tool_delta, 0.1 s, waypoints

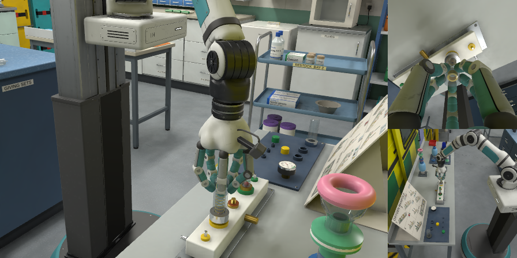R 72 388 664, 0 100 0, -91 0 41, 23, tips 0 -20 146, 19 -6 147, 12 15 146, -12 16 147, -19 -6 147. Base. Camera 515, 2 38 93, 100 -4 0

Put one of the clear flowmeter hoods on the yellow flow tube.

R500500500500500529486t500503498i495501498m499497498r502496499l505502498 B500500500
